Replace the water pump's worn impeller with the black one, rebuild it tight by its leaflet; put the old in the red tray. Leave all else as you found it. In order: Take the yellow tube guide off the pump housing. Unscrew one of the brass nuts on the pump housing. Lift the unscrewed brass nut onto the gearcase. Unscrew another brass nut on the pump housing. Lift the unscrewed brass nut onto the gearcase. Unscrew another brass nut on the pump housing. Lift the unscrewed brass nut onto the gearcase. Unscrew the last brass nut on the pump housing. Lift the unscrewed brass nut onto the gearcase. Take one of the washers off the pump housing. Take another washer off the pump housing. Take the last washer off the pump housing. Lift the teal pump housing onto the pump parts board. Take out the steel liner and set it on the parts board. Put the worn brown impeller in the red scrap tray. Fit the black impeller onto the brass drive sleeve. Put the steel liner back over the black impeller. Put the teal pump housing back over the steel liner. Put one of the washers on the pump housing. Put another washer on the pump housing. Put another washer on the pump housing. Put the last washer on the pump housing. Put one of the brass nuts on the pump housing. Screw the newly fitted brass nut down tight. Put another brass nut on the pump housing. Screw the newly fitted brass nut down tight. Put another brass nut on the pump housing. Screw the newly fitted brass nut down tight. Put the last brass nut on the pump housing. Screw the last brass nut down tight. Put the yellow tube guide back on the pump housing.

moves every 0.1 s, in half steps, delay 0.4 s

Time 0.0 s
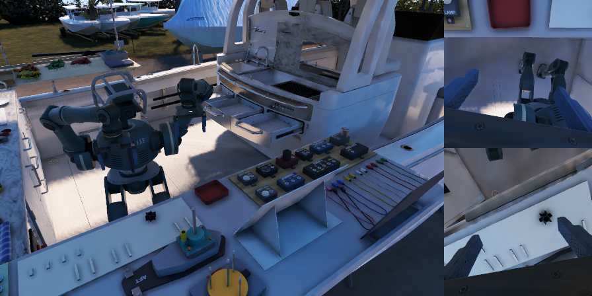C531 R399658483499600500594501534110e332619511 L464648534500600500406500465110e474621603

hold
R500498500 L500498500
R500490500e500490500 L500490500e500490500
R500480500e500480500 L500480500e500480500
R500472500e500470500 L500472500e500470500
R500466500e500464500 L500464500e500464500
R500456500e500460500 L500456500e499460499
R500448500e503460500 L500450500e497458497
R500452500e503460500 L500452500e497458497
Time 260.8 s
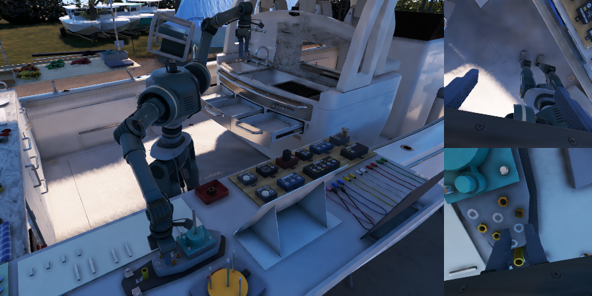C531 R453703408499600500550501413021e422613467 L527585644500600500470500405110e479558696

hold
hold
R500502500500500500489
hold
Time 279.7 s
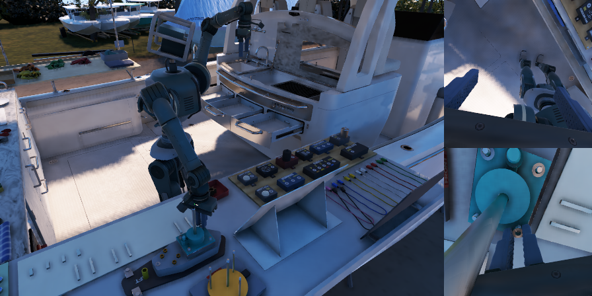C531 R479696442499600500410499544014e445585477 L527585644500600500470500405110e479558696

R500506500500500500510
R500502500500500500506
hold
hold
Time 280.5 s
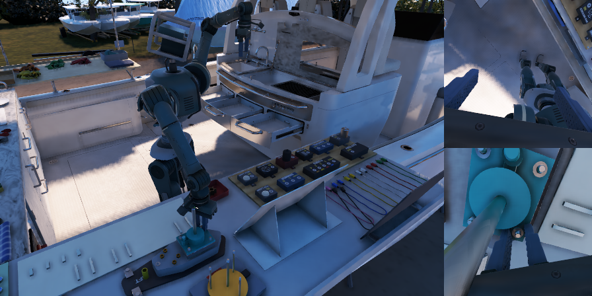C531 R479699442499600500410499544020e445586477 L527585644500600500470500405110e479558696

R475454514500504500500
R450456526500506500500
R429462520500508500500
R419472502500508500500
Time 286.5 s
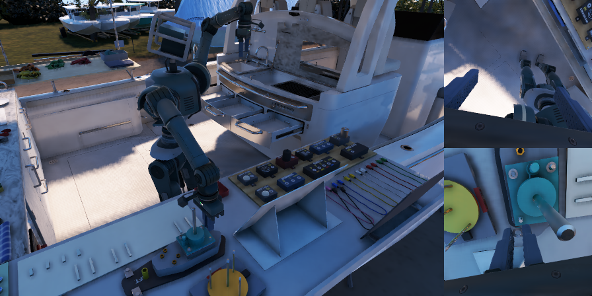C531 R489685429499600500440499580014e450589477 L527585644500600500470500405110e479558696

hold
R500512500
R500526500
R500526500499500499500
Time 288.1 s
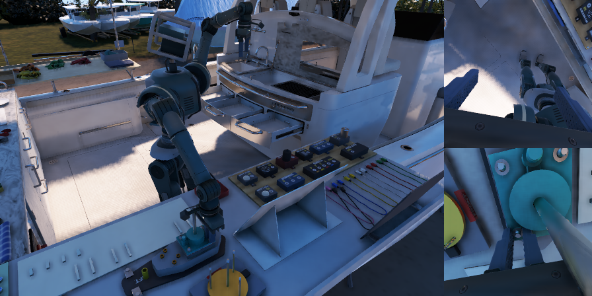C531 R488699429500600500443500582023e453596475 L527585644500600500470500405110e479558696

R500484500
R503464495500498500500
R518454478500496500500
R528454459500494500500
R509468438500494500500
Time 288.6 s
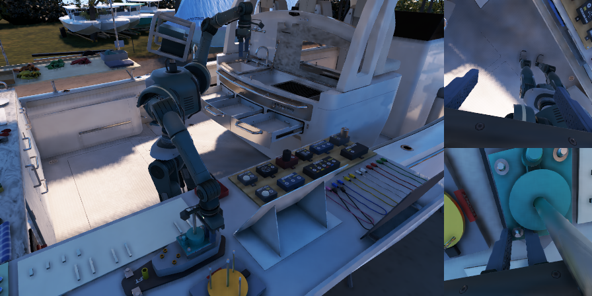C531 R488697429499600500443500582020e452595475 L527585644500600500470500405110e479558696

R480482427500494500500
R447498437500494500500
R425510457500494500500
R413520478500494500500
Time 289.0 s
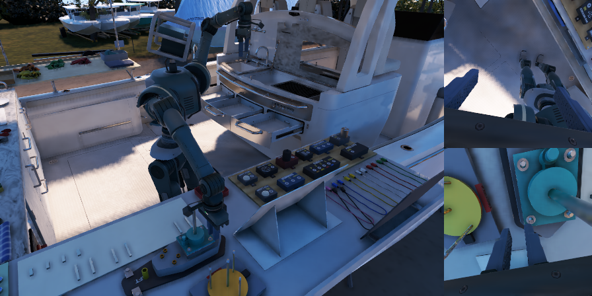C531 R492688420499600500440500580020e454598475 L527585645500600500470500405110e479558696

R413526492499492499500
R422532508499492499500
R434536522500494500500
R455532527499494501500
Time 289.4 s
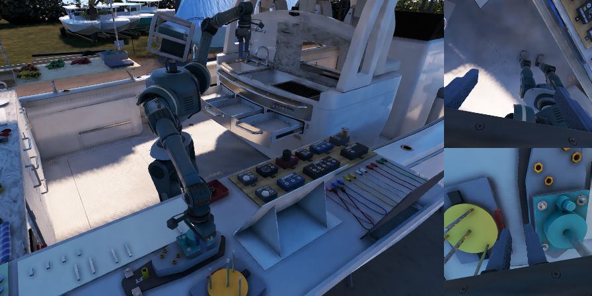C531 R477690410499600501436499577020e446603471 L527585644500600500470500405110e479558696

R474526525499494501500
R491514516
hold
R500500500
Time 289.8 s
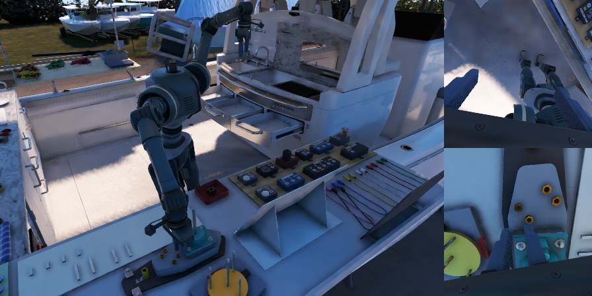C531 R462697414500600500432500573020e434599470 L527585644500600500470500405110e479558696

hold
R500502500
R500516500
R500530500
R500528500
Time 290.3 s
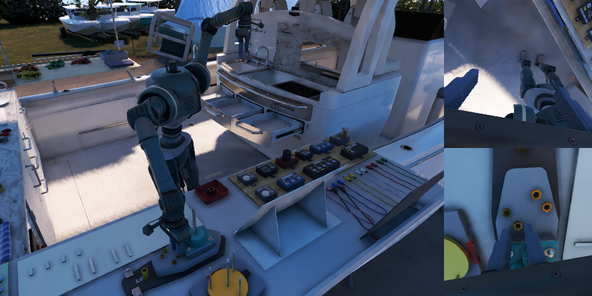C531 R461699416499600500431500572020e433599470 L527585644500600500470500405110e479558696

R500518500
R500510500
hold
hold
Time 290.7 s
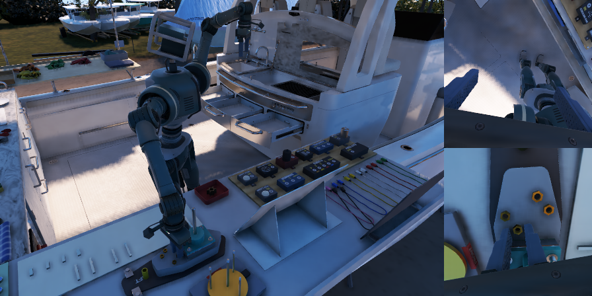C531 R461704416499600500431500572020e434602469 L527585644500600500470500405110e479558696

R500500500503500500488
hold
R500502500500500500500
hold
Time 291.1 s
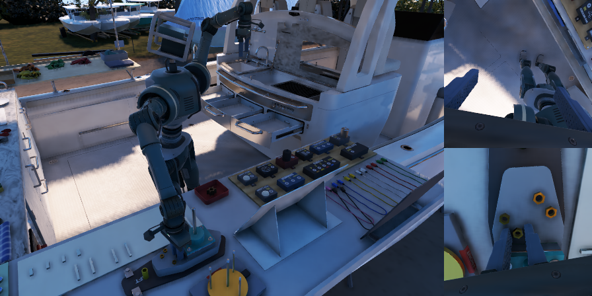C531 R461705416499600500431500572020e434603469 L527585644500600500470500405110e479558696

R500500500
R500498500500500500495
R500492500
R500484500
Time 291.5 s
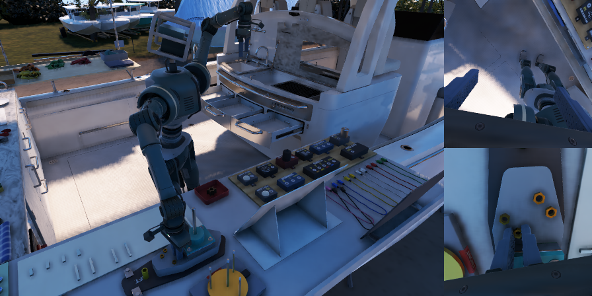C531 R461705416499600500431499572012e435603469 L527585644500600500470500405110e479558696

R500480500
R500486500
hold
hold
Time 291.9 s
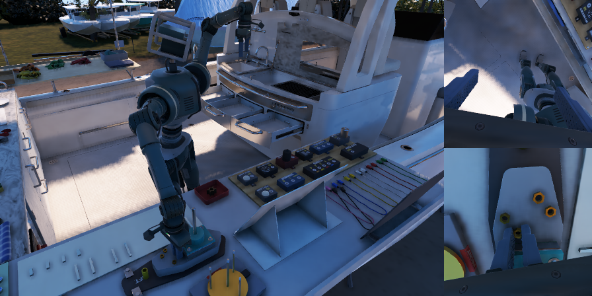C531 R461703416499600500431499572012e434602469 L527585644500600500470500405110e479558696

hold
R500480494500504500500
R505458490500506500500
R519436488500506500500
R535426491500506500500
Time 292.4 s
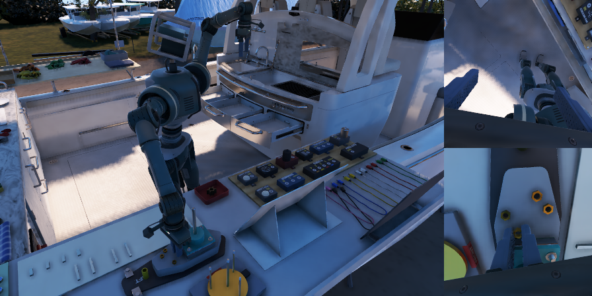C531 R461701416499600500431499572012e434601469 L527585644500600500470500405110e479558696

R558430508500506500500
R576442526501508501500
R585458545501508501500
R585478556500506500500
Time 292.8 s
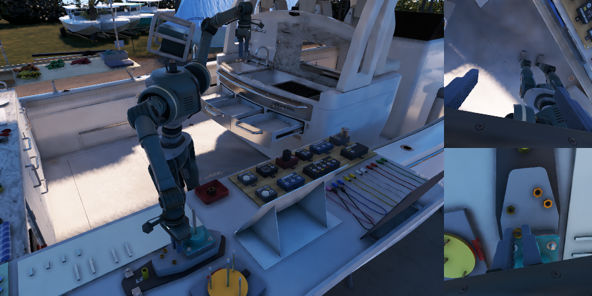C531 R464691414500600500434500575012e435595471 L527585644500600500470500405110e479558696

R566510553500506500500
R546538545500508500500
R520552525501506499500
R501548507501504499500
